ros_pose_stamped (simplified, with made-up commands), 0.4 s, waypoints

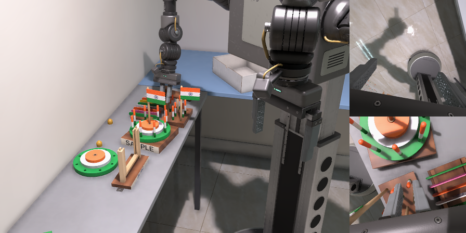R 150 -549 119, 25 13 -96, 48 -88 0, 20. L 495 394 506, 0 0 -100, 0 -100 0, 110. Base. Camera 1019 827 908, -49 -73 -47, -83 56 -2
right_pose: {position: {x: 0.1503, y: -0.5492, z: 0.1188}, orientation: {x: -0.959, y: -0.244, z: -0.137, w: 0.034}}
right_gripper: {position: 0.0196}
left_pose: {position: {x: 0.4948, y: 0.3943, z: 0.5061}, orientation: {x: -1.000, y: 0.000, z: 0.000, w: 0.000}}
left_gripper: {position: 0.1100}
base: {forward: 0.0000, left: 0.0000, turn_left: 0.000}

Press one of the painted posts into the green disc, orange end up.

right_pose: {position: {x: 0.1509, y: -0.5489, z: 0.0842}, orientation: {x: -0.959, y: -0.244, z: -0.137, w: 0.034}}
left_pose: {position: {x: 0.4951, y: 0.3940, z: 0.5061}, orientation: {x: -1.000, y: 0.000, z: 0.000, w: 0.000}}
base: {forward: 0.0002, left: 0.0000, turn_left: 0.000}
